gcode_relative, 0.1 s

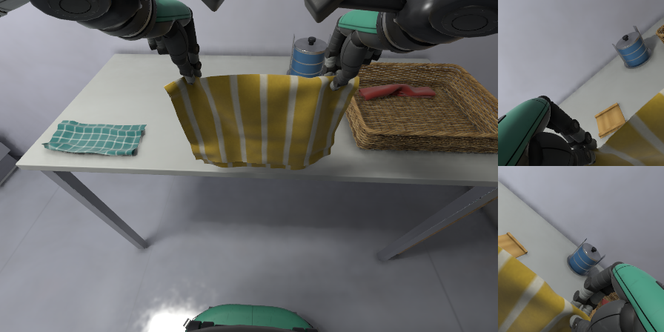R 462 -120 292, 22 2 -97, 97 7 22, 0, tips 15 41 123, 24 57 125, 6 57 124, -10 43 56, -22 42 51. L 466 121 300, 23 -1 -97, -97 7 -23, 0, tips 17 -40 126, 26 -51 126, 8 -49 126, -10 -43 56, -22 -42 51. Base. Head 3 46. Camera 123 3 490, 62 4 -79, 5 -100 -1

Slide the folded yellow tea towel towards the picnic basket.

T1 G91 G1 X0.0 Y0.0 Z0.0 A0.0 B0.0 C0.0 S0.0
M100 (base) -6.6 -14.7 0.0
